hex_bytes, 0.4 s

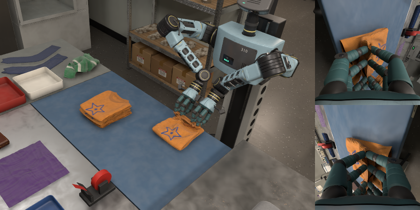R 175 937 1194, -49 70 -52, 49 72 49, 0, tips 19 -11 128, 19 4 126, -19 7 128, -19 -8 129. L 250 936 1118, -53 70 -49, -49 -72 -49, 0, tips 18 11 129, 19 -5 127, -19 -7 128, -19 8 129. Base. Camera 994, 4 60 80, 100 -7 0

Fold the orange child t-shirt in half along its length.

7FD87A84780F801804FFF80080080080080080080080080080080080080C77E84B7E97FE813FFF800800800800800800800800800800800800800800800
